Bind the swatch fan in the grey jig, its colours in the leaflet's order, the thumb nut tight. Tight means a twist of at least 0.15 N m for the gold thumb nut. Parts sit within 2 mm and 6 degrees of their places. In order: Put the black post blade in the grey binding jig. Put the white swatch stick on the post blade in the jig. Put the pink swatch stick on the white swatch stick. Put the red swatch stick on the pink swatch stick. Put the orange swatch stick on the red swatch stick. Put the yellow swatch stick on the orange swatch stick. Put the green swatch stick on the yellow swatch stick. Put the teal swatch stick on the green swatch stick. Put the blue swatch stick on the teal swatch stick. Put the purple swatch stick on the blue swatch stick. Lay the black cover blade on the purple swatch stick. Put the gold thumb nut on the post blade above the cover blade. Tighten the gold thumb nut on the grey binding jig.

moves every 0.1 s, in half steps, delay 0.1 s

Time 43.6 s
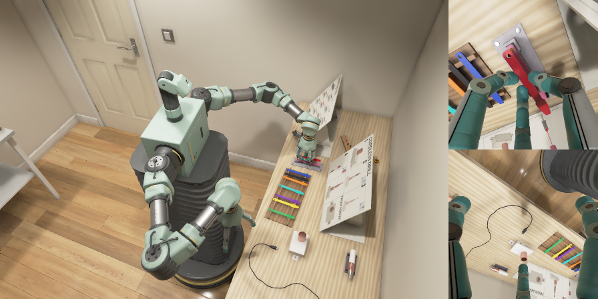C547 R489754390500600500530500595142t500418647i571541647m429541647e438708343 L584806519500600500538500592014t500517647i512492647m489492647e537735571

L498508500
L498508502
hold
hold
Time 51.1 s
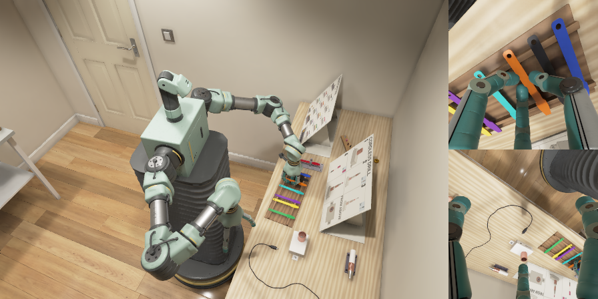C547 R489754390500600500530500595142t500418647i571541647m429541647e438708343 L562814489500600500546500589013t500517647i512492646m491493647e540743555

L516422525500496500500
L534432552500494500500
L551458577500492500500
L567480596500492500500
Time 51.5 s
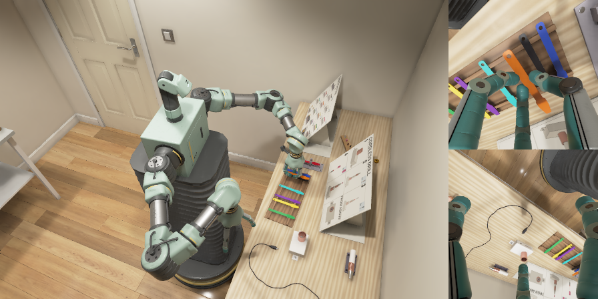C547 R488754390500600500530500595142t500418647i571541647m429541647e438708343 L565803492500600500545500589013t500518647i512493646m491493647e541737559

L571492601500492500500
L569500600500492500500
L560506590500492500500m501504498
L545516567
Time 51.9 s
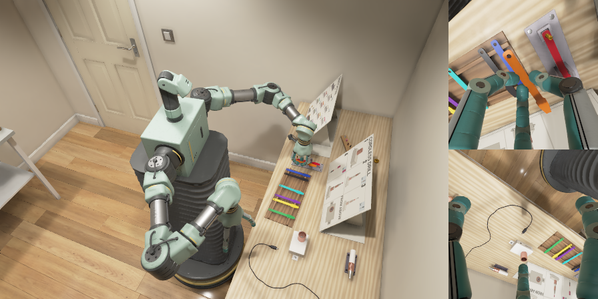C547 R489754390500600500530500595142t500418647i571541647m429541647e438708343 L579801512500600500539500592013t500518647i512493646m491493647e538733570

L527524542
L511520519
L503510508
hold
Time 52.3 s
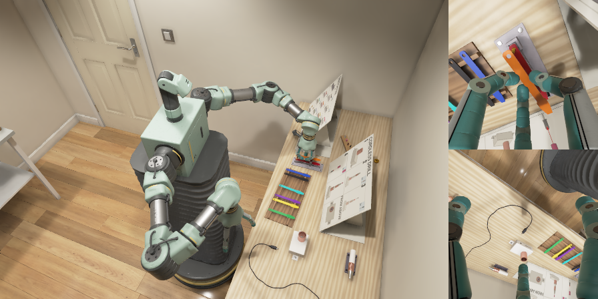C547 R489754390500600500530500595142t500418647i571541647m429541647e438708343 L584805519499600500538500592013t500518647i512493646m490494647e537735571

hold
hold
L498498500500502500500
L500500498500506500500
L500502498
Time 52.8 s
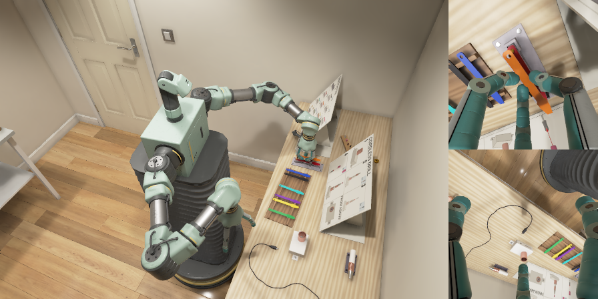C547 R488754390500600500530500595142t500418647i571541647m429541647e438708343 L584805519500600500538500592013t500518647i512493646m490494647e537735571

L500506500
L498508502
L498508502
L498504500
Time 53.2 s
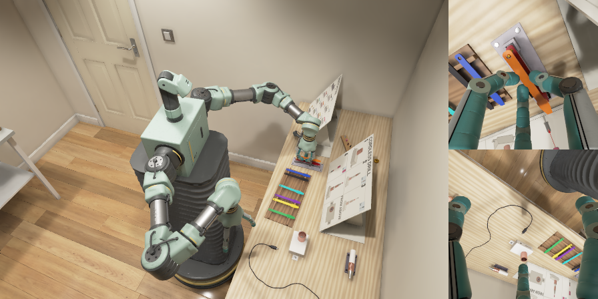C547 R489754390500600500530500595142t500418647i571541647m429541647e438708343 L584807519500600500540500591013t500518647i512493646m490494647e537735570

hold
hold
hold
L498504502
L498512502
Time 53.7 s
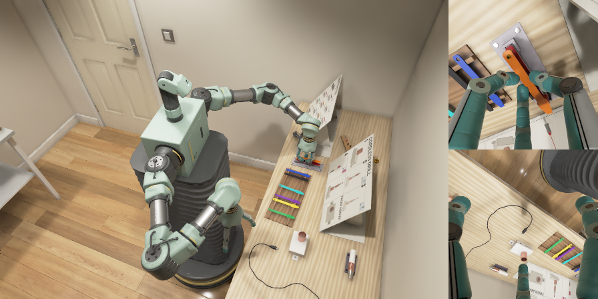C547 R489754390500600500530500595142t500418647i571541647m429541647e438708343 L584808519500600500540500591013t500518647i512493646m490494647e537736570

L498518500
L498518500
L498514500
L498510502
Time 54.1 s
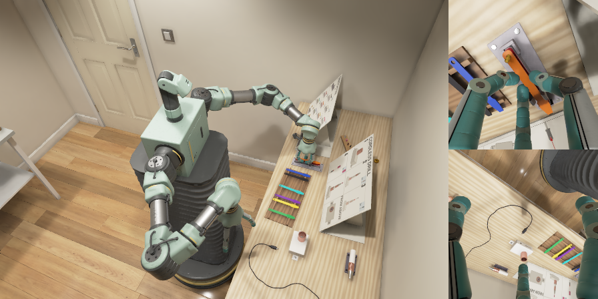C547 R489754390500600500530500595142t500418647i571541647m429541647e438708343 L584811519500600500540500591013t500518647i512493646m490494647e537738570

hold
hold
Li500503499m502503499
hold
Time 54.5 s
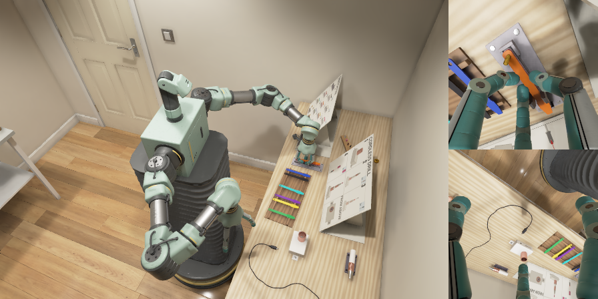C547 R488754390500600500530500595142t500418647i571541647m429541647e438708343 L584812519500600500540500591013t500518647i512493646m490494647e537738569

hold
Lt500497499i500501500m501501500
L498498500t500499500i499500500m500500499
Lt500502500i501499500m498499500
Lt500503500i503499500m497499500
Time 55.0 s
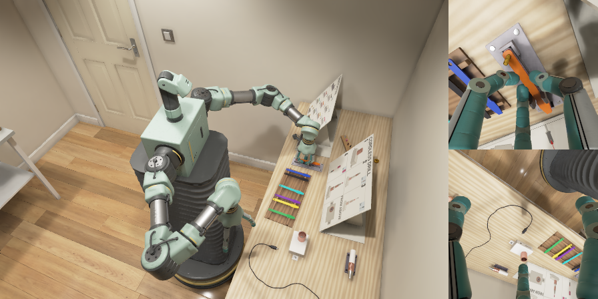C547 R489754390500600500530500595142t500418647i571541647m429541647e438708343 L584812519500600500540500591014t500518648i512493646m490493647e537738569

Lt500504500i504498500m496498500
Lt500505500i505497501m493496500
Lt500502500
Lt500500499m495498500
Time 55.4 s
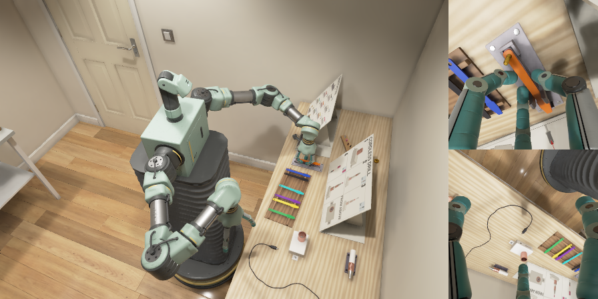C547 R489754390500600500530500595142t500418647i571541647m429541647e438708343 L584812519500600500540500591022t500522648i516491646m486491647e537739569

Lt500498499i502499500
hold
L496488500i501500500
L498472502
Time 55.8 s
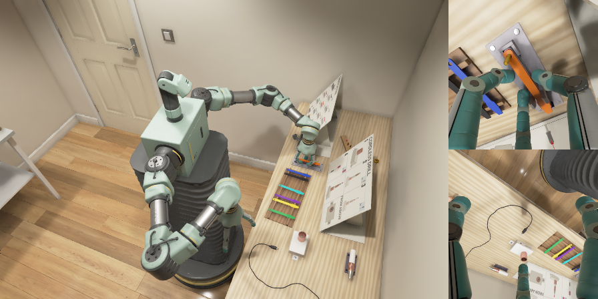C547 R489754390500600500530500595142t500418647i571541647m429541647e438708343 L584812518500600500540500591027t500522647i518489646m481489647e537739569

L494448494
L487428481
L469432454
L453458425
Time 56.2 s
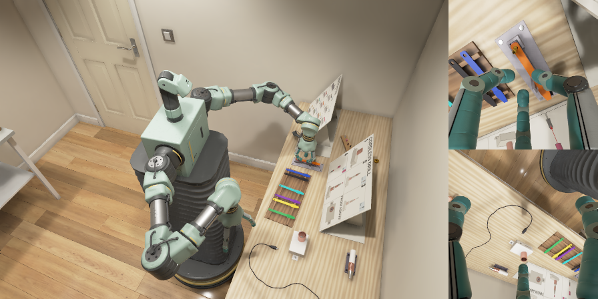C547 R489754390500600500530500595142t500418647i571541647m429541647e438708343 L582802515500600500540500592027t500522647i519489647m481489647e538733570

L437486402500502500500
L433500392
L430504390500502500500
L432504390
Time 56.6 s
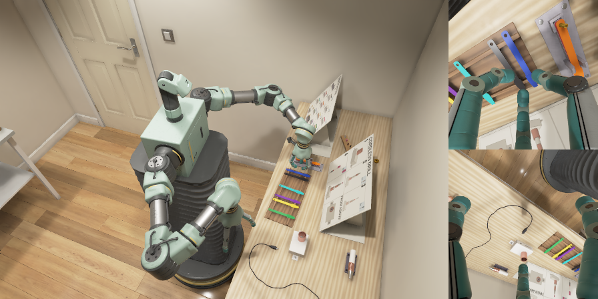C547 R489754390500600500530500595142t500418647i571541647m429541647e438708343 L572800499500600500541500591027t500522647i519489647m481489647e540734563

L432504390500502500500
L432502390
L430502390498502500500
L431502392498502500500
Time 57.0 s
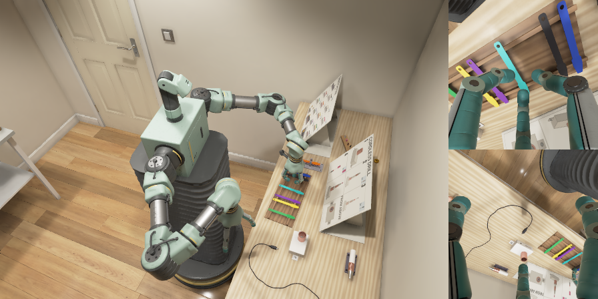C547 R488754390500600500530500595142t500418647i571541647m429541647e438708343 L560801479500600501542499591027t500522647i519489647m481489647e543737549

L435510396
L439522402500502500500
L451534425
L467542454
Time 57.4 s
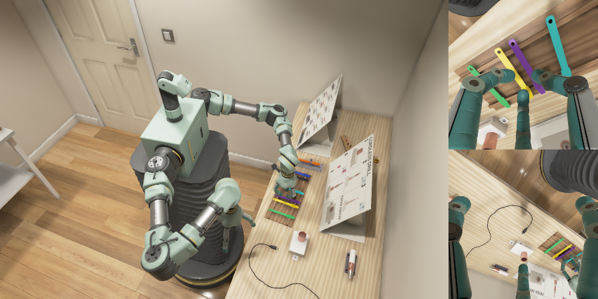C547 R488754390500600500530500595142t500418647i571541647m429541647e438708343 L549804460500600501543499590027t500522647i519489647m481489647e543740532

L485536481
hold
L498506502
hold
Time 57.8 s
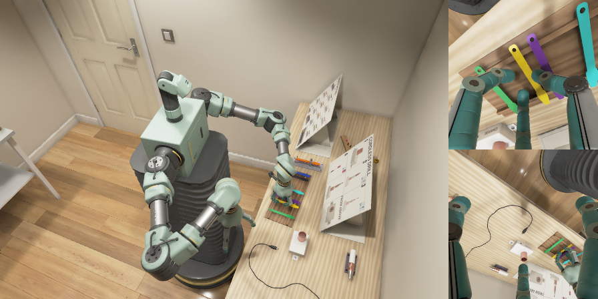C547 R489754390500600500530500595142t500418647i571541647m429541647e438708343 L546810456500600501543499590027t500522647i519489647m481489647e541745526

hold
hold
L500508502
L500518502
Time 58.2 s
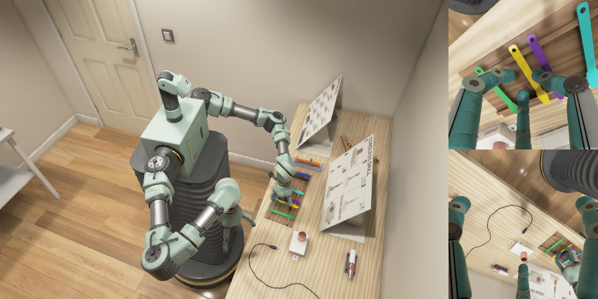C547 R488754390500600500530500595142t500418647i571541647m429541647e438708343 L546811456500600500543500590027t500522647i519489647m481489647e541745526

L498520502
L498512502
L498504500
hold
